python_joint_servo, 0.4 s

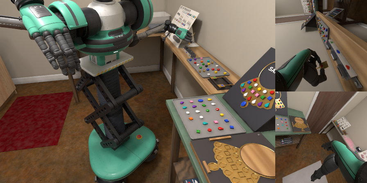R joints 72 119 -33 130 109 -72 22, 342 -377 1155, 0 0 -100, 100 0 0, 96, tips 15 -12 123, 21 106 124, 4 106 125, -13 107 122, -28 104 102. L joints -34 15 84 95 104 -69 -135, 132 698 883, 54 65 -53, -80 60 -7, 10, tips 18 -29 107, 18 -63 108, 6 -44 65, -10 -42 57, -22 -41 52. Torso joints 246. Base. Camera 780 -553 1334, -59 59 -55, 73 69 -4
right.servo_j([1.251, 2.073, -0.584, 2.265, 1.895, -1.263, 0.384])
right.gripper.move(0.096)
right.move_thumb(0.015, -0.012, 0.123)
right.move_index(0.021, 0.106, 0.124)
right.move_middle(0.004, 0.106, 0.125)
right.move_ring(-0.013, 0.107, 0.122)
right.move_little(-0.028, 0.104, 0.102)
left.servo_j([-0.596, 0.255, 1.458, 1.657, 1.822, -1.204, -2.353])
left.gripper.move(0.010)
left.move_thumb(0.018, -0.029, 0.107)
left.move_index(0.018, -0.063, 0.108)
left.move_middle(0.006, -0.044, 0.065)
left.move_ring(-0.010, -0.042, 0.057)
left.move_little(-0.022, -0.041, 0.052)
torso.move(0.246)
base.move(0.000, 0.000, 0.000)

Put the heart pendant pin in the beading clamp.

right.servo_j([1.250, 2.072, -0.583, 2.265, 1.895, -1.263, 0.385])
left.servo_j([-0.453, 0.171, 1.542, 1.537, 1.948, -1.267, -2.744])
left.gripper.move(0.000)
left.move_thumb(0.017, -0.031, 0.105)
left.move_index(0.019, -0.058, 0.106)
left.move_middle(0.006, -0.045, 0.065)
left.move_ring(-0.011, -0.042, 0.057)
left.move_little(-0.021, -0.041, 0.052)
